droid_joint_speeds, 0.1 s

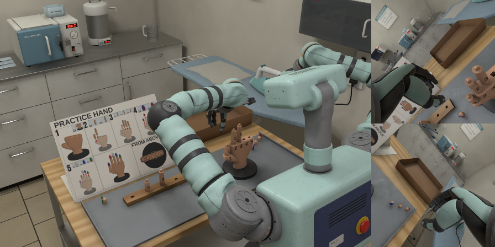R joints 95 98 -62 105 118 -85 52, 517 -364 274, 0 0 -100, 100 9 0, 28, tips 13 19 104, 18 60 105, 3 60 105. L joints 124 38 -85 97 106 -95 118, 518 -39 228, 3 0 -100, -100 1 -3, 28, tips 13 -19 104, 18 -59 105, 4 -59 106. Torso joints 203. Base. Camera -397 649 881, 75 -45 -49, -53 -85 -3

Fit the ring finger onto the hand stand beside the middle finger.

[0.00, 0.01, 0.00, 0.00, 0.00, 0.01, -0.01, 0.65, 0.000, 0.000, 0.000, 0.000, 0.000, 0.000, 0.000, 0.000, 0.000, -0.37, 0.63, -0.02, 0.42, -0.32, 0.21, -0.33, 0.65, 0.000, 0.000, 0.000, 0.000, 0.000, 0.000, 0.000, 0.000, 0.000, 0.000, 0.000, 0.000, 0.00]
